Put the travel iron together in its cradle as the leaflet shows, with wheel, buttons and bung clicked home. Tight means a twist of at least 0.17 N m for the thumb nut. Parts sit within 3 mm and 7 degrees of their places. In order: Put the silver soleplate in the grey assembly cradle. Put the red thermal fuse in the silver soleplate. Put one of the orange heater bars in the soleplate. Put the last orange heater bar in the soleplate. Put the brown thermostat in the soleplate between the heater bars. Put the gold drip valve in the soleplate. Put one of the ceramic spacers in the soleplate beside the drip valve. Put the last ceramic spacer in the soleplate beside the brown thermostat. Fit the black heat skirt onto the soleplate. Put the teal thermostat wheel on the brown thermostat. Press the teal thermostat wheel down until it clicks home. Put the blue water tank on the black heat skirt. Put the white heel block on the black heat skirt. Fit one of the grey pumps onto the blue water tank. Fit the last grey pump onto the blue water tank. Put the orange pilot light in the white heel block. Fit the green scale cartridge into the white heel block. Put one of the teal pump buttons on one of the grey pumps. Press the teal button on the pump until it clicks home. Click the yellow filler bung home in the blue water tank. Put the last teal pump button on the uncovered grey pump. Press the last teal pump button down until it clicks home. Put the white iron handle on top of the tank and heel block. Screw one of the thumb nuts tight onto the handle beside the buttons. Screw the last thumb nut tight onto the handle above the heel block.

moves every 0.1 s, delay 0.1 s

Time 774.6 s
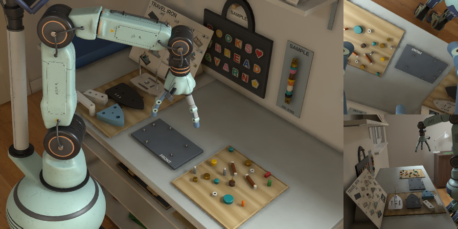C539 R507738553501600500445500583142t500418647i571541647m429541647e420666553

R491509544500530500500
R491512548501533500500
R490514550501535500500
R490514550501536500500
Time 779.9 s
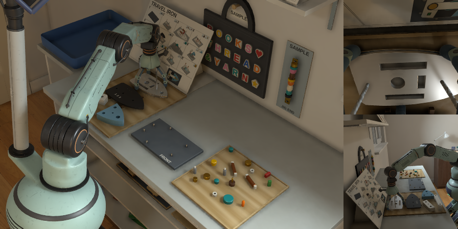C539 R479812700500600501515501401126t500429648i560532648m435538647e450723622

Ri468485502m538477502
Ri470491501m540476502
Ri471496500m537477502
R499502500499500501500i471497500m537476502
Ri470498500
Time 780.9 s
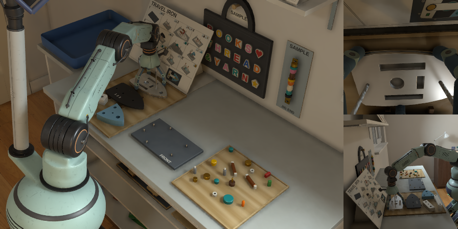C539 R479810699500600500515500401122t500433649i554530650m431537646e450721621

R508481463t499517501i472500499m541475502
R510485448500501500500t498516501i473500499
R512492439t498516501
R513496435t498516501i474500499m543476502
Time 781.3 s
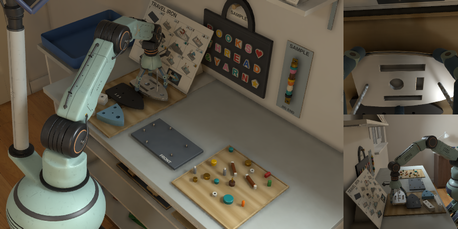C539 R483805679501600501514501401122t500433649i553531650m431537646e451702608

R513497436t498515501
R512496436t498515501i474501499
R512496436t498515501i475501499
R512497436t497514501m544475502
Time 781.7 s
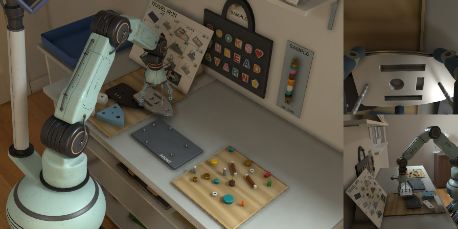C539 R488805651501600502514501401122t500434649i553531650m431537646e452688592

R513498436t497514501i475502499
R513497436t497514501
R512497438t497514501i476503499
R511499442t497514501m545475502
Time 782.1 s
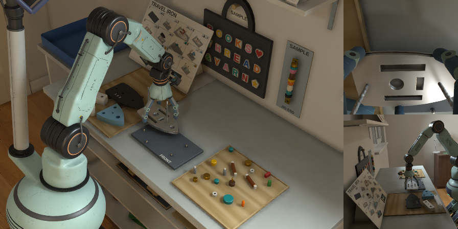C539 R493804626501600502514502401122t500433649i553531650m431537646e451680578

R510501450t497514501
R507502466498501499500t497513501
R504503481t497513501
R502501493499500500500t497513501
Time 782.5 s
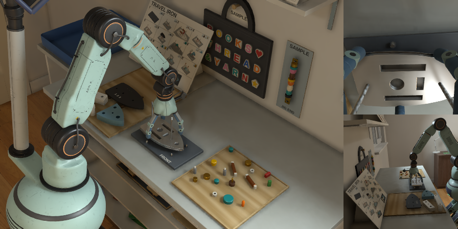C539 R497805607501600501513501401122t500434649i554532650m431538646e451677572

Rt497513501
R500499500t497513502m545475502
R500499500499500500500t497513502m546474502
Rt497513502
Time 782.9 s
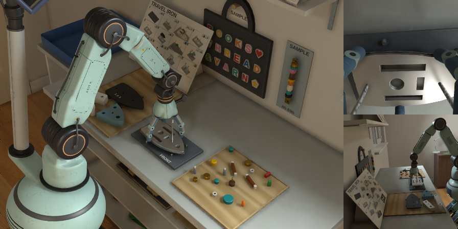C539 R497806606501600501513500401122t500433649i554532650m431538646e451677572

Rt497513501
R501500501500499500500t497513501
R502502502500497500500t497513501
R502503502500497500500t497513501m547474502
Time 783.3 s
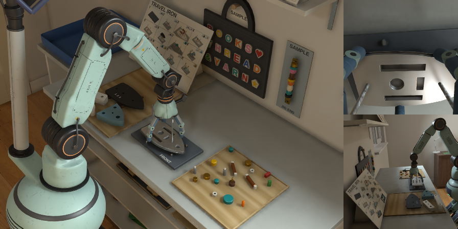C539 R497806606501600501515500401122t500433650i554532650m431538646e452678572

R501503501t497513501
R500503500t497513501
R499503500t497513501
R500503500t497513501
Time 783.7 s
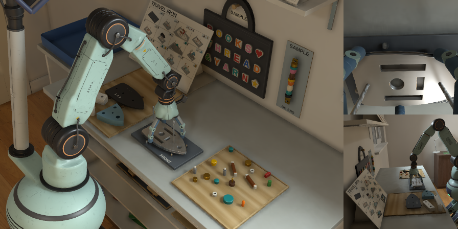C539 R498808607501600501517501401122t500434650i554532650m431538646e453679573

R500503500t497513501
R500502500t497513501
Rt497513501
Rt497513501
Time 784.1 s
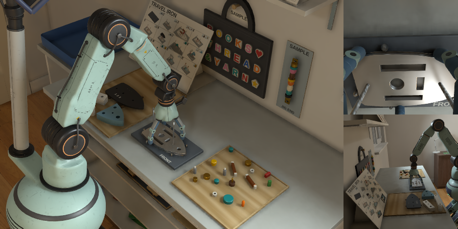C539 R498810607501600501517501401122t500434650i554531650m431538646e454679574

Rt497513501m548474501
Rt498512501i478500500m545475502
R500500499t498506501i491499501m522488505
Rt500499500i500501500m499500500
Rt500498500i501502500m498501500
Rt500496500i503503500m497501500
Rt500491499i507506500m499501501
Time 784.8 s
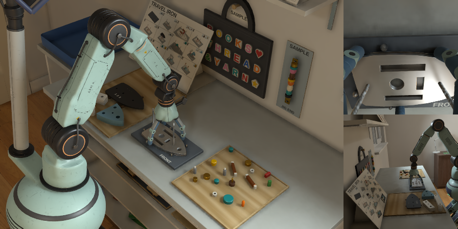C539 R498810607502600501517501401128t500431649i556532650m428540646e454679574

Rt500491498i510507498m500501501
Ri508505498m502500501
Ri505503497m504499500
R500498500t500499499i503501498
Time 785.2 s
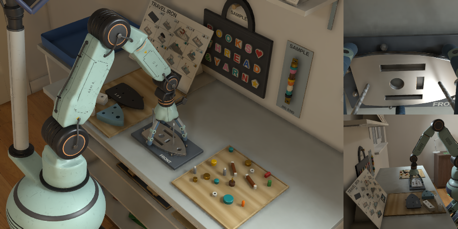C539 R498810607501600500517500401141t500422648i566539647m430540647e454679574

R500495500i502501499
R500492501m502499500
R500492501
R500494500
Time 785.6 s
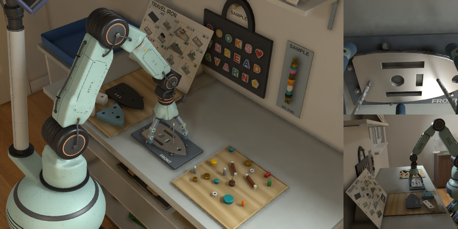C539 R498807607501600501517500401141t500422647i568540647m432539646e452678573

hold
Rm499501500
hold
Rt500501500i499499500m501499500
R500495500t500512500i490494500m511494500
R500486500m511494500
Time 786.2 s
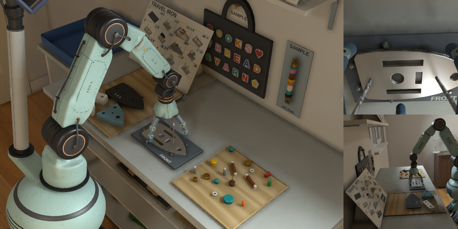C539 R498806607501600500517500401139t500423647i567539647m433539647e451678572

R500470500t500509500i491494500m510494500
R501455500t500505500i491495500m510494500
R503447499t500504500i491494500m510494500
R505446497t500505500i491495500m510494500
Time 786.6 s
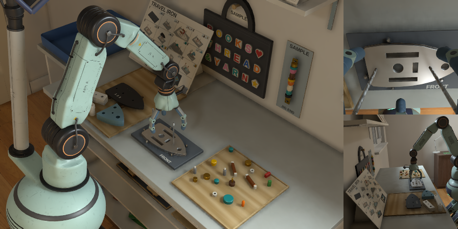C539 R498791607502600501517500401109t500435647i554531647m447531647e442672565

R515460492t500507500i491495500m510494500
R528480485t500508500i490495500m510494500
R541499477t500508500i490494500m510494500
R549511472t500508500i490494500m510494500
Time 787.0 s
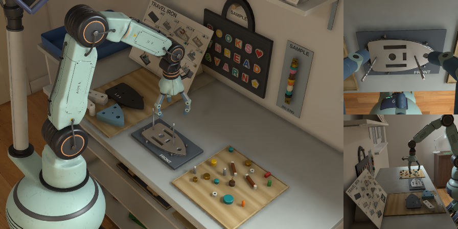C539 R506777602501600501517501401086t500444647i543525647m459524647e443672562

R552517470500501500500t500508500i490494500m511494500
R553519469t500508500i489494500m511494500
R554519468t500511500i489494500m511494500
R554518469499501499500t500512500i489494500m511494500
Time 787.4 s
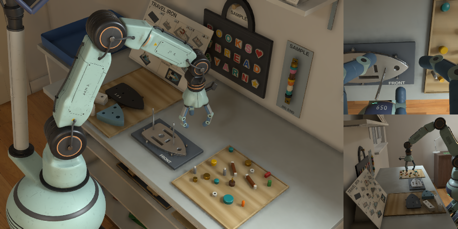C539 R532785587500600501516501401057t500456647i529517647m473516647e460679564

R554519469t500513500i489493500m510494500
R554519469t500514499i495497499m505497499
R553519469t500514499i494497499m504498499
R554520468500501499500t500505499i497499499
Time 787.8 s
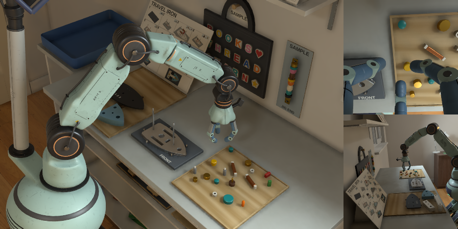C539 R555792573500600500515500401031t500473647i520511647m482511646e478691561

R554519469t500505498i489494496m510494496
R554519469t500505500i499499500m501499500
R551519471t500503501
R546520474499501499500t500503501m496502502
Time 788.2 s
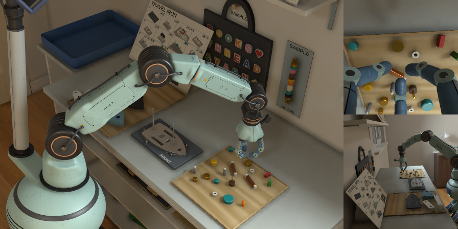C539 R575799561500600501514501401020t500478646i514509645m486508645e495710554

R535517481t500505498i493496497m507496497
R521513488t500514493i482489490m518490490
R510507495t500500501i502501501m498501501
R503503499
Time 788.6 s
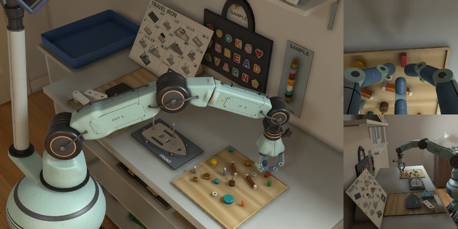C539 R587805553500600500513500401002t500488643i507503641m494503641e502725551

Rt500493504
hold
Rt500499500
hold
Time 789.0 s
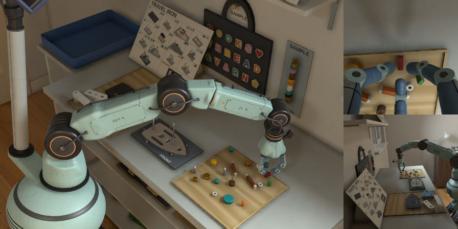C539 R588806553501600500513500401022t500481647i517510646m484509646e502724551

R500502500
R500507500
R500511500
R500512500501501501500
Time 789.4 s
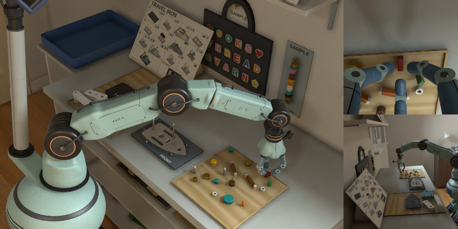C539 R588808553501600500513500401023t500480647i517510646m483509646e503725551

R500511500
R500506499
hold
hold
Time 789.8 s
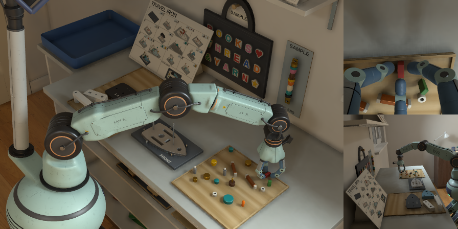C539 R588811553500600501512501401023t500480647i517510646m483509646e503727551

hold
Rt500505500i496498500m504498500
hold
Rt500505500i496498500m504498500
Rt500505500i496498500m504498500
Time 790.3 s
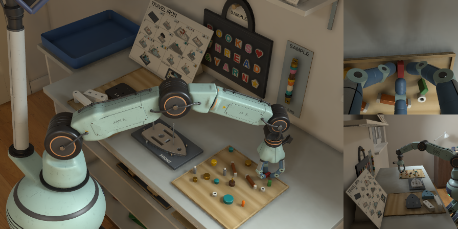C539 R588811553500600501512501401016t500485647i514508647m486508647e503727551

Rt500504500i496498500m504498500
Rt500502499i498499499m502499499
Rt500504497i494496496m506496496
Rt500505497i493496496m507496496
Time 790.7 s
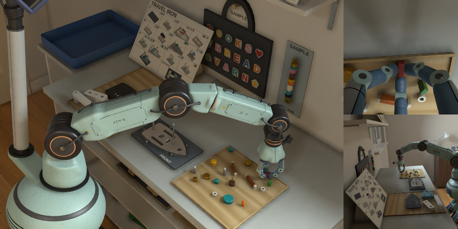C539 R587811553500600501512501401011t500487647i512507647m488507647e503727551

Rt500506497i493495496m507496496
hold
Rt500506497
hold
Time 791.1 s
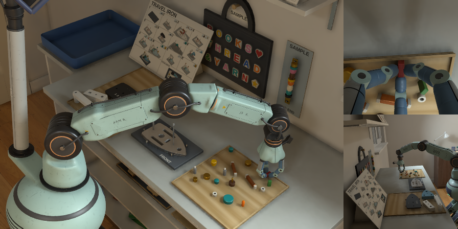C539 R587811553500600501512501401009t500488646i511507646m490506646e503727551

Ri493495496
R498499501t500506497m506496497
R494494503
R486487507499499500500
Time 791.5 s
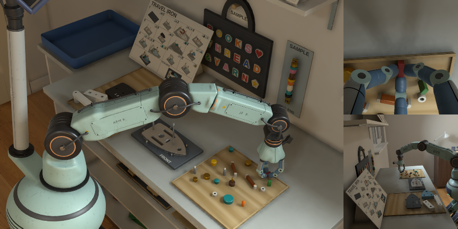C539 R587811553500600501512501401009t500488646i511507646m490506646e502725551

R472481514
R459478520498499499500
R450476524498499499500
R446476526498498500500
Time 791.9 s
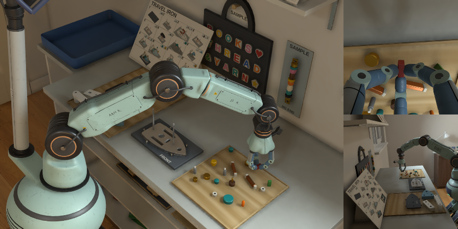C539 R574803560502600498514498401009t500488646i511507646m490506646e490704557

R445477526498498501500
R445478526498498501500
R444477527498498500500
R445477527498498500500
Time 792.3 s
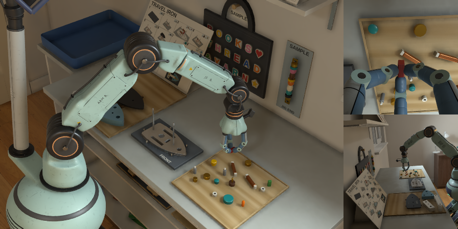C539 R550793572502600496517495402009t500488646i511507646m490506646e471686562

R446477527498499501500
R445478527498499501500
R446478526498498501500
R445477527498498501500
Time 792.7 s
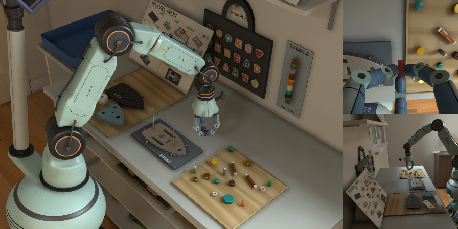C539 R526783583504600493519492402009t500488646i511507646m490506646e451675563

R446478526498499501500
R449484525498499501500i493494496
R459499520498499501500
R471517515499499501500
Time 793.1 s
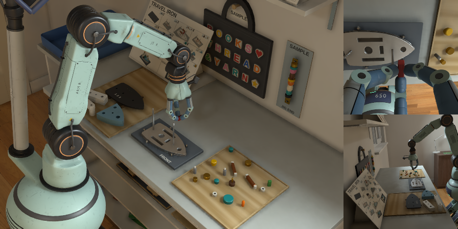C539 R504776594504599489521489403009t500488646i511507646m490506646e438670560

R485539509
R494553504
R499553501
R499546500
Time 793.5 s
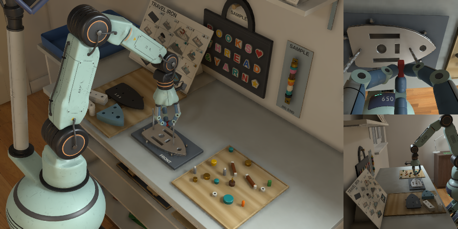C539 R498797597503599488522488403009t500488646i511506646m490506646e446674567

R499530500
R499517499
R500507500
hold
